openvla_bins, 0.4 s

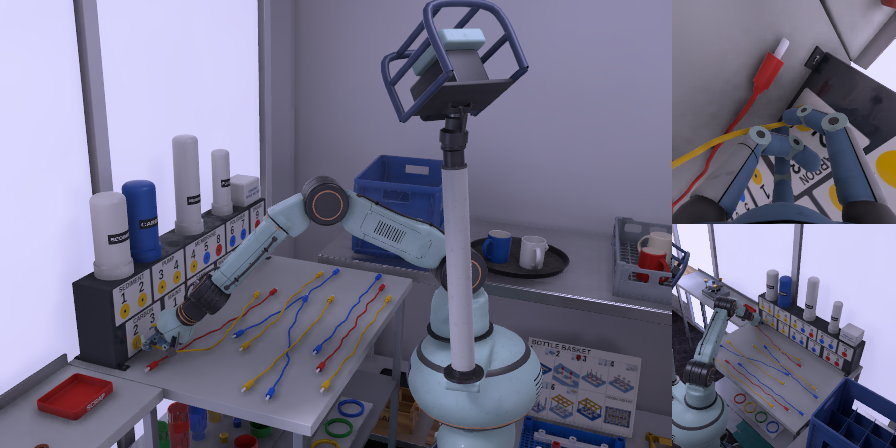R -465 308 1697, -68 57 47, -64 -76 0, 16, tips 0 28 100, 9 2 141, -10 2 141. Base. Camera 889, 2 -94 -33

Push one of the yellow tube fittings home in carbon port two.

119 123 130 128 128 128 1 128 128 128 128 128 128 128 128 128 128 128 128
